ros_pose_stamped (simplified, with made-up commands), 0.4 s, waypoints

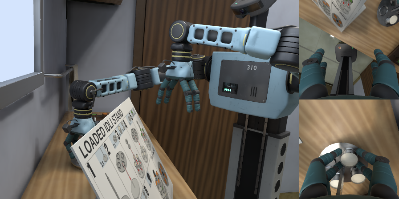R 616 -284 42, 0 0 -100, 45 -89 0, 32, tips 19 -24 130, 19 24 130, -19 25 130, -19 -23 131. L 408 -58 246, 0 0 -100, 0 -100 0, 112, tips 19 66 131, 19 -66 131, -19 -66 131, -19 66 131. Base. Camera 1002 455 386, -67 -72 -17, -74 67 7
right_pose: {position: {x: 0.6158, y: -0.2837, z: 0.0419}, orientation: {x: -0.973, y: -0.230, z: -0.001, w: 0.002}}
right_gripper: {position: 0.0317}
right_thumb: {thumb_x: 0.0190, thumb_y: -0.0236, thumb_z: 0.1305}
right_index: {index_x: 0.0186, index_y: 0.0243, index_z: 0.1304}
right_middle: {middle_x: -0.0186, middle_y: 0.0250, middle_z: 0.1301}
right_ring: {ring_x: -0.0186, ring_y: -0.0232, ring_z: 0.1305}
left_pose: {position: {x: 0.4080, y: -0.0581, z: 0.2457}, orientation: {x: -1.000, y: 0.000, z: 0.001, w: 0.001}}
left_gripper: {position: 0.1117}
left_thumb: {thumb_x: 0.0186, thumb_y: 0.0661, thumb_z: 0.1310}
left_index: {index_x: 0.0186, index_y: -0.0661, index_z: 0.1311}
left_middle: {middle_x: -0.0186, middle_y: -0.0661, middle_z: 0.1311}
left_ring: {ring_x: -0.0186, ring_y: 0.0661, ring_z: 0.1310}
base: {forward: 0.0000, left: 0.0000, turn_left: 0.000}

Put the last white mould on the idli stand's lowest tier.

right_pose: {position: {x: 0.6150, y: -0.2825, z: 0.0699}, orientation: {x: -0.974, y: -0.225, z: -0.001, w: 0.002}}
right_gripper: {position: 0.0336}
right_thumb: {thumb_x: 0.0181, thumb_y: -0.0252, thumb_z: 0.1312}
right_index: {index_x: 0.0186, index_y: 0.0245, index_z: 0.1312}
right_middle: {middle_x: -0.0186, middle_y: 0.0250, middle_z: 0.1310}
right_ring: {ring_x: -0.0186, ring_y: -0.0245, ring_z: 0.1313}
left_pose: {position: {x: 0.4080, y: -0.0581, z: 0.2459}, orientation: {x: -1.000, y: 0.000, z: 0.001, w: 0.000}}
base: {forward: 0.0000, left: 0.0001, turn_left: 0.000}
